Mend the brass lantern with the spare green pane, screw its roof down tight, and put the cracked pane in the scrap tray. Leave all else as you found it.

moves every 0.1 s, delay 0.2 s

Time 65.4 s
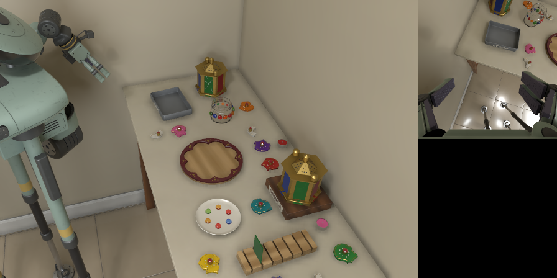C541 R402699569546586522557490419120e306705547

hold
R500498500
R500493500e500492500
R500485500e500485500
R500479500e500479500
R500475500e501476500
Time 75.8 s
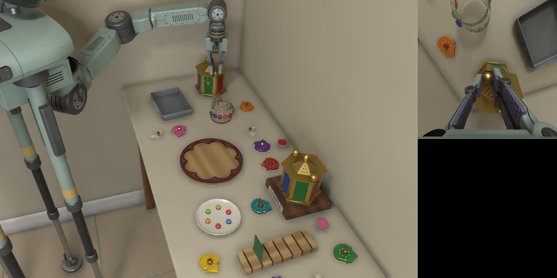C541 R511715603500600500401500486019e422668596

R500500500500440500500
R500500501500440500500
R500500501500440500500
R501500500500440500500
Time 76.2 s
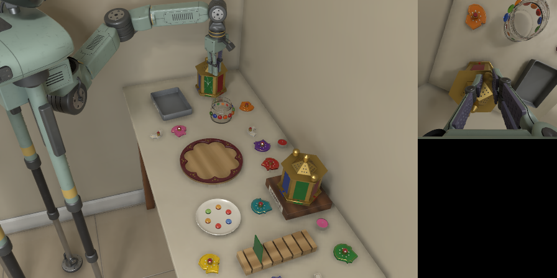C541 R511715603500600500448500414019e422665595

R501500500500441500500
R501500501500440500500e500497499
R501500501500440500500
R501500501500439499500
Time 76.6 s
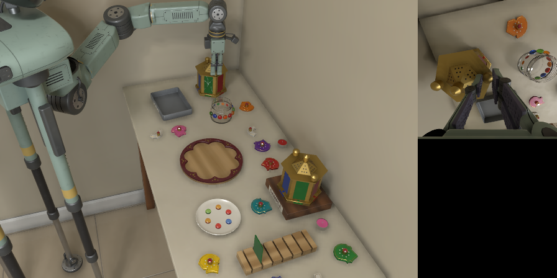C541 R511715603499600500534500406019e421663595

R501500501501439499500
R501500501501439500500
R501500501500441500500
R501500501500441500500
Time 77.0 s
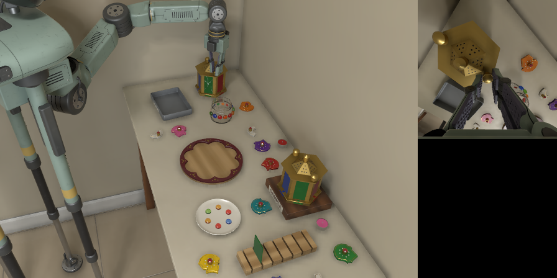C541 R511715603500600500595500470019e421660594

R501500501501440500500
R501500501501439500500
R501500501501440500500e500501500
R500500501500443500500
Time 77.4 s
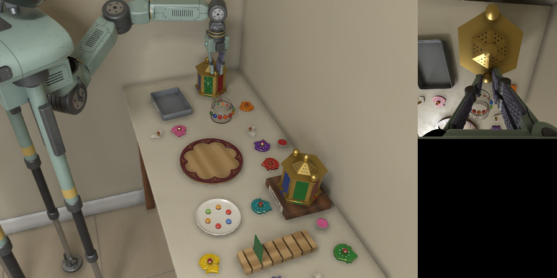C541 R511715603500600500584500554019e421656592

R500500501500465500500
R500500501500486500500
hold
hold
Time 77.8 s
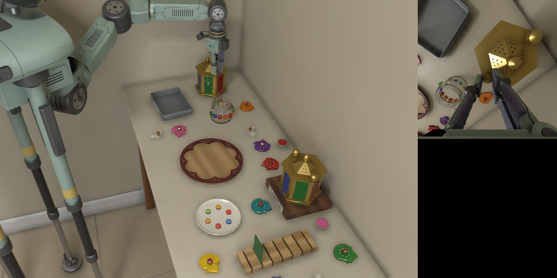C541 R511715603500600500543500590019e421656592

R500500501500501500510
R500500501500501500508
hold
hold
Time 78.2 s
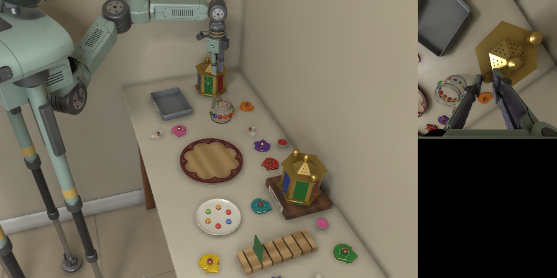C541 R511715603500600499543500590027e421656592

R500500500501504500500
R500500500500525500500
R500500500500547500500
R500501500500557500500
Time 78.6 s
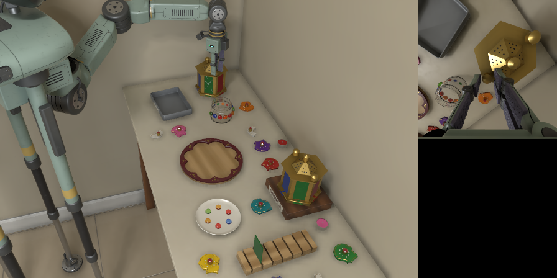C541 R511715603500600500557500582027e421657593

R500500500500560500500
R500500500500561500500
R500500501500561500500
R500500500500560500500
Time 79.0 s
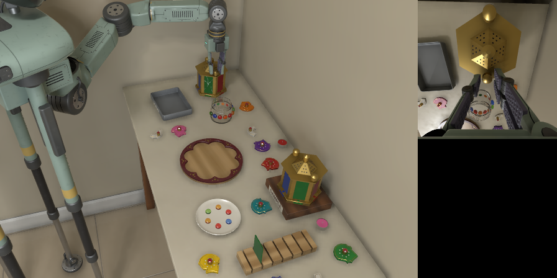C541 R511715603500600500600500510027e421660594

R500501500500560500500
R500500500500561500500
R500500500500560500500
R500500500500559500500
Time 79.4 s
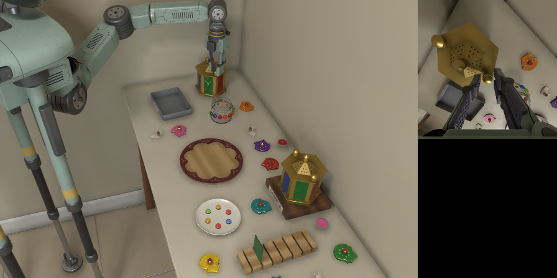C541 R511715603500600500570500428027e422664595

R500500500500560500500
R501500500500560500500
R501500500500559500500
R500500500500560500500
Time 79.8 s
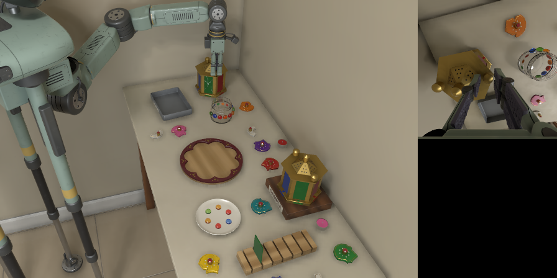C541 R511715603500600500488500401027e422666595

R500500500500560500500
R500500500500560500500
R500501499500560500500
R500500499500560500500
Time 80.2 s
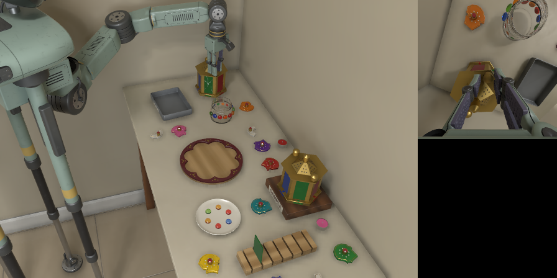C541 R511715603500600500415500447027e422668596

R500500500500560500500
R500500500500559500500
R500501500500561500500
R500500500500559500500
